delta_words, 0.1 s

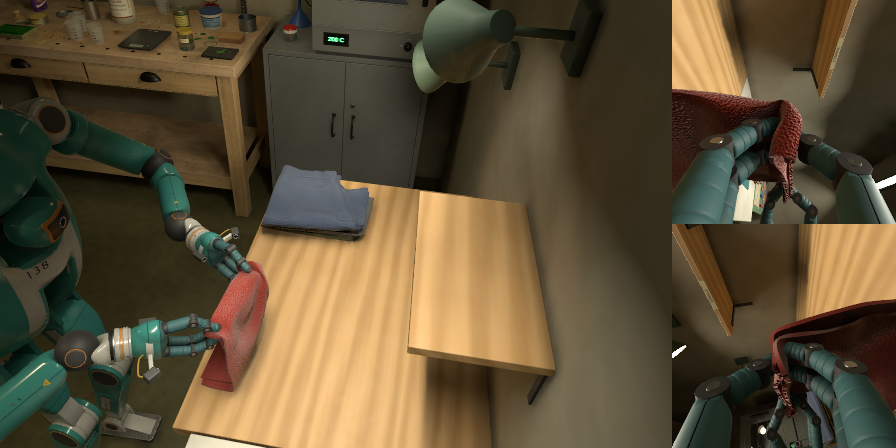R -216 797 579, 93 17 32, -19 98 3, 1, tips 0 -10 144, 12 8 145, -12 9 145. L -175 801 741, 77 -4 -64, -5 -100 -1, 3, tips 0 11 145, 12 -10 147, -12 -7 145. Base. Camera 1783, 2 66 75, 100 -3 0

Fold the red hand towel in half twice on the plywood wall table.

R right 9 down 9 near 3 tipaway 1 tipleft 4 close 1t500524485i500482491m500482491 L right 10 down 8 near 2 tipaway 1 tipleft 4 close 3t500486494i500511495m500508497
